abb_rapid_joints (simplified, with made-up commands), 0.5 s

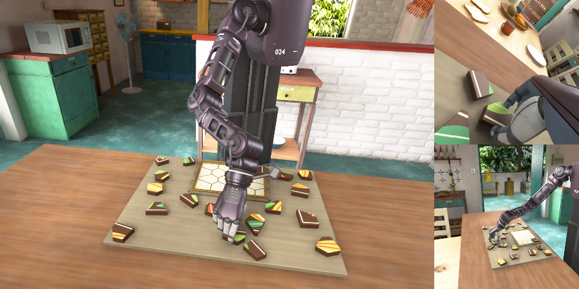R joints 23 33 -17 76 8 -67 53, 540 -367 28, 0 0 -100, 76 -65 0, 17, tips 13 18 104, 13 58 105, 5 37 59, -8 34 53, -17 33 48. Torso joints 805. Base. Camera 926 -572 497, -81 33 -48, 35 93 4
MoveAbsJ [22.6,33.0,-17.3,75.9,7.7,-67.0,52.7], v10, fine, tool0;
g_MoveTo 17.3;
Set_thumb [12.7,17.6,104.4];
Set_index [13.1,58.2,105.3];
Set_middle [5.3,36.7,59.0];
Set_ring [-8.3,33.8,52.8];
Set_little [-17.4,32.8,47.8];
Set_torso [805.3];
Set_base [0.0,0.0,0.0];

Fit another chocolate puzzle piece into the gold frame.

MoveAbsJ [22.3,34.3,-16.5,80.0,8.8,-70.5,52.3], v40, fine, tool0;
g_MoveTo 2.4;
Set_thumb [13.6,29.3,102.3];
Set_index [14.0,46.6,103.0];
Set_middle [5.3,36.7,54.7];
Set_ring [-8.2,33.7,49.4];
Set_little [-17.2,32.8,45.0];
